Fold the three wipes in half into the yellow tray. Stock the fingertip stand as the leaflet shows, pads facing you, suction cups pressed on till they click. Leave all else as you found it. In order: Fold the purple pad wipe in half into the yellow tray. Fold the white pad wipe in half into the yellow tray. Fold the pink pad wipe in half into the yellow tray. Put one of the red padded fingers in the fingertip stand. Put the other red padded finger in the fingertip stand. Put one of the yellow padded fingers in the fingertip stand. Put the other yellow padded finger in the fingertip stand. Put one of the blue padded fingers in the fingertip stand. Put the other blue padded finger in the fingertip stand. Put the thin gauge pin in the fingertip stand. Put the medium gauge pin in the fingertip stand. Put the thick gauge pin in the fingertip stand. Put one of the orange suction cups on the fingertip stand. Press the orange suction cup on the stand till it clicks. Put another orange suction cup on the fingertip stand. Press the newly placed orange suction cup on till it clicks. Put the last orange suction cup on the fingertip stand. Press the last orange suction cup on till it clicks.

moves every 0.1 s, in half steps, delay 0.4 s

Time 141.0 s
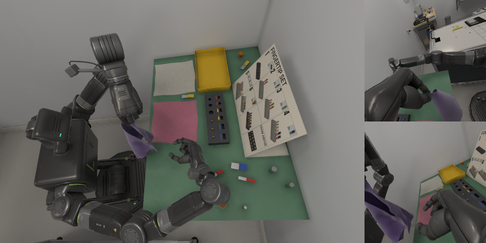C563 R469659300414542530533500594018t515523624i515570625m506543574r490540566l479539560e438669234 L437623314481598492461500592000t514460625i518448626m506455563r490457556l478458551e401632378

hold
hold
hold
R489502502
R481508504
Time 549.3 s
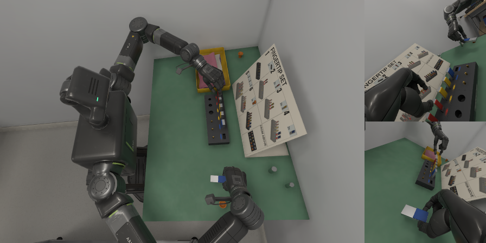C563 R515692277484599504513498599012t515528624i516566625m507545562r490542556l478541551e464655203 L516681376531590468438544565014t515474624i515432626m506457574r490460566l479461560e425643455

R493478535500496465500
R493482535498498466500
R494484536498498466500
R495488538497498464500e504490502
R495490538497498464500e505488504
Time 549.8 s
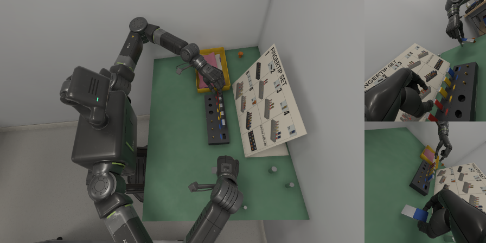C563 R515687286513599503510496599012t515528624i516566625m507545562r490542556l478541551e462653201 L516681376531590468438544565014t515474624i515432626m506457574r490460566l479461560e425643455

R495492538498498466500
R496494540498498466500
R496500540498498466500
R496500540497496464500
R496500540497496464500
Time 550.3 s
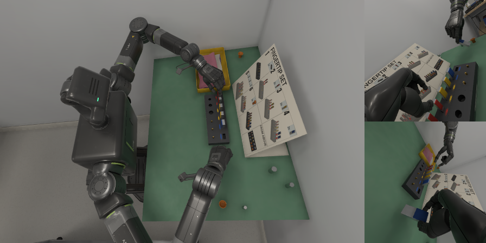C563 R515683295541591501507495600012t515528624i516566625m507545562r490542556l478541551e462652201 L516681376531590468438544565014t515474624i515432626m506457574r490460566l479461560e425643455

R496498540499496463500
R497500541500498465500
R499502540498498466500
R500502542498498466500
R501504541498498469500
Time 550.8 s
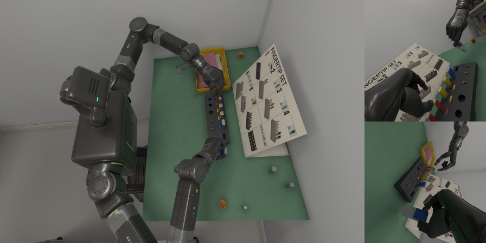C563 R516683304565576501503496600012t515528624i516566625m507545562r490542556l478541551e466653205 L516681376531590468438544565014t515474624i515432626m506457574r490460566l479461560e425643455

R501508541499498470500
R501510541499498475500
R504512537500498481500
R506512534501500486500e523522535
R505512527500500488500
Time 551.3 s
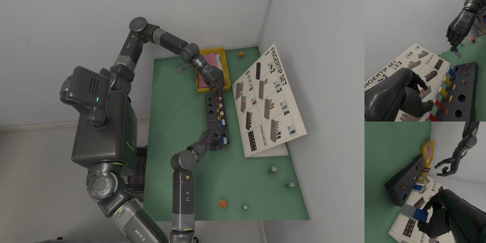C563 R516683315583555502500496600012t515528624i516566625m507545562r490542556l478541551e473660212 L516681376531590468438544565014t515474624i515432626m506457574r490460566l479461560e425643455

R503510524499500491500
R501510521498498492500
R501508518499498494500
R501504513500500496500
R501502506501500497500
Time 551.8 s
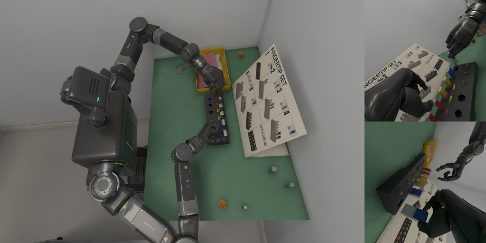C563 R518685324591542503499497600012t515528624i516566625m507545562r490542556l478541551e479666220 L516681376531590468438544565014t515474624i515432626m506457574r490460566l479461560e425643455

hold
hold
hold
hold
hold
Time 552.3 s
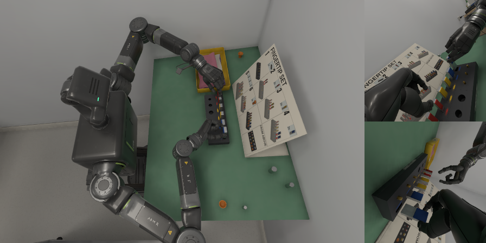C563 R519687328593538503498498600012t515528624i516566625m507545562r490542556l478541551e481669225 L516681377531590468438544565014t515474624i515432626m506457574r490460566l479461560e425643455

hold
R498496497
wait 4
R498502497
R498504497
R498506497
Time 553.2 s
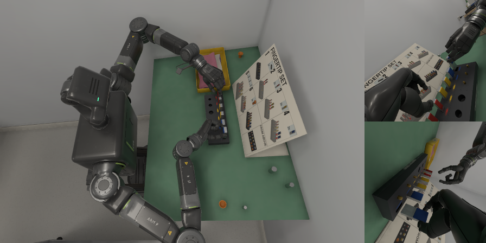C563 R519687328593538503498497600012t515528624i516566625m507545562r490542556l478541551e481669224 L516681377531590468438544565014t515474624i515432626m506457574r490460566l479461560e425643455

R499504498
hold
R499502498
R498502497
hold
hold
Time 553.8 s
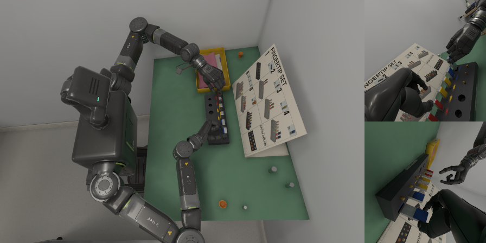C563 R519689328593538503498497600012t515528624i516566625m507545562r490542556l478541551e480670224 L516681376531590468438544565014t515474624i515432626m506457574r490460566l479461560e425643455

Rt502514497
hold
hold
R497498499
hold
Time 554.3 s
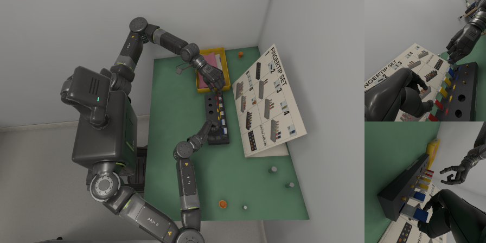C563 R519689327593538503498497600012t515528624i516566625m507545562r490542556l478541551e480671224 L516681376531590468438544565014t515474624i515432626m506457574r490460566l479461560e425643455

R497500499
R497502499
hold
R499502498
R499502498
R499502498
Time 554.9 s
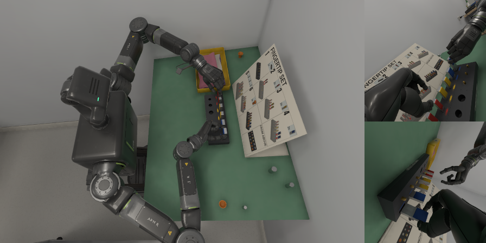C563 R519689327593538503498497600012t516528625i516566625m507545562r490542556l478541551e480671224 L516681377531590468438544565014t515474624i515432626m506457574r490460566l479461560e425643455

R499502498
hold
R499502498
R497502499
R497506499
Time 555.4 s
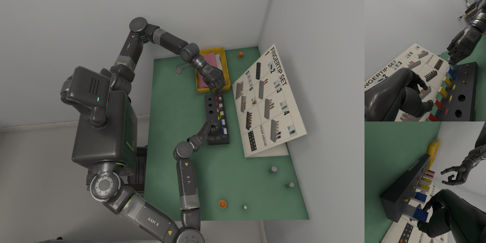C563 R519690328593538503498497600012t515528625i516566625m507545562r490542556l478541551e480672224 L516681376531590468438544565014t515474624i515432626m506457574r490460566l479461560e425643455

R497506499
R499506498
R499506498
R498506497
R498506497
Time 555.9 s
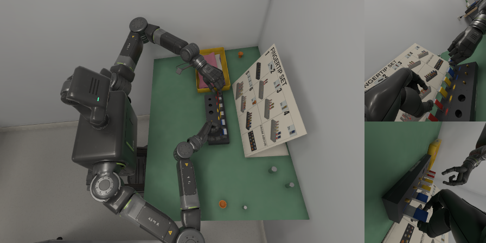C563 R519692328593538503498498600012t515528625i516566625m507545562r490542556l478541551e480673224 L516681376531590468438544565014t515474624i515432626m506457574r490460566l479461560e425643455

R499506498
R499506498
R497504499
R497504499
R497506499
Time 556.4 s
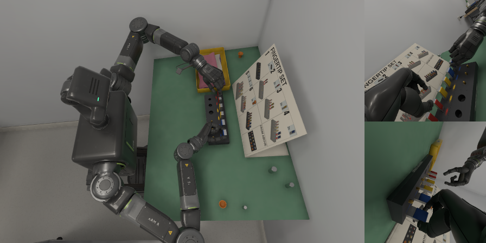C563 R519694327593538503498498600012t515528625i516566625m507545562r490542556l478541551e479674224 L516681376531590468438544565014t515474624i515432626m506457574r490460566l479461560e425643455

R499508498
hold
R499496498
hold
hold
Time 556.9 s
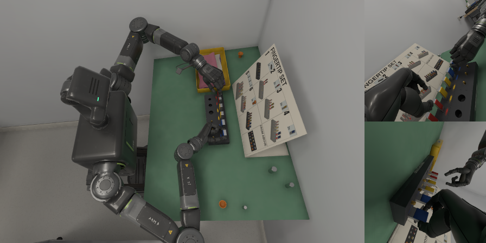C563 R519695328593537503497497600012t514528625i515566625m507545562r490542556l478541551e479675224 L516681377531590468438544565014t515474624i515432626m506457574r490460566l479461560e425643455

hold
R498498497
hold
Rt501507498i500493498
Rt499500500i500499500
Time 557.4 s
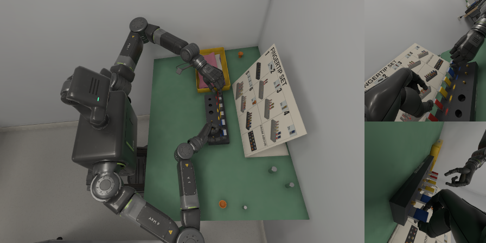C563 R519695328593538503498497600012t514528625i515566625m507545562r490542556l478541551e479675224 L516681377531590468438544565014t515474624i515432626m506457574r490460566l479461560e425643455

Rt500499500i500501500
R499498498t500499500i500502500
Rt500498500i500502500
Rt500497500i500502500
Ri501502500
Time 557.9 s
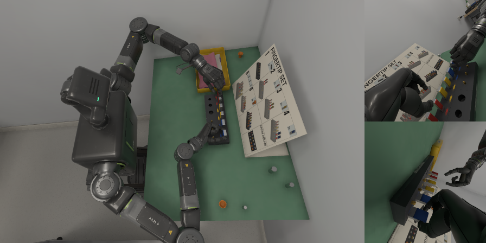C563 R519695328593538503498498600014t514527625i515567625m507545562r490542556l478541551e479675224 L516681376531590468438544565014t515474624i515432626m506457574r490460566l479461560e425643455

Rt501497500m500500501r500500501l500500501
Ri500499500m500499505r500500503l500500503
Rt501499500i499500500m500498507r500499503l500499503
Rm500498508r500498506l501498505
Rm500500506l500499503
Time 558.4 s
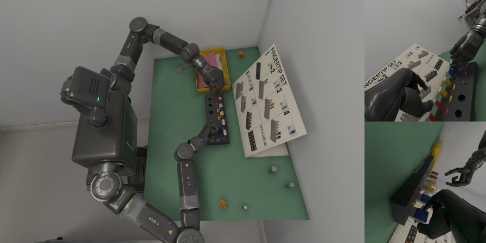C563 R519695328593538503498497600019t514524625i515570625m507545562r490542556l478541551e479675224 L516681376531590468438544565014t515474624i515432626m506457574r490460566l479461560e425643455

Rm499500504r500499504l500500503
Rl500500502
Rr500500502
Rr500500502
Rm500501501l501500501
